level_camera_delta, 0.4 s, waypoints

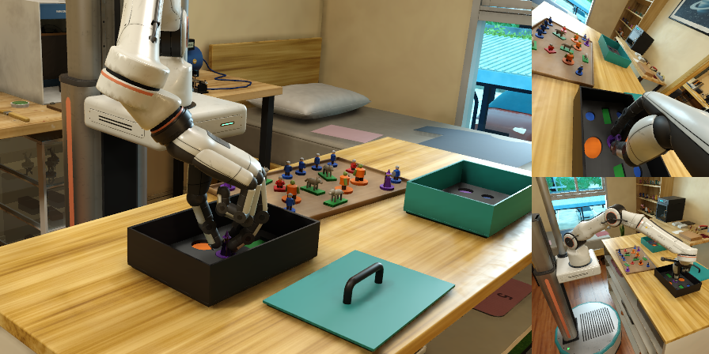R -39 417 977, 4 100 1, 99 -4 17, 8, tips 21 50 177, 34 80 179, 9 79 178, -14 60 82, -31 58 75. Base. Camera 1314, 2 31 95, 100 -6 0

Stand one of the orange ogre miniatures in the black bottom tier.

R500500500500500500528t501487500i500515500m500516500r500496505l501498505 B500500500
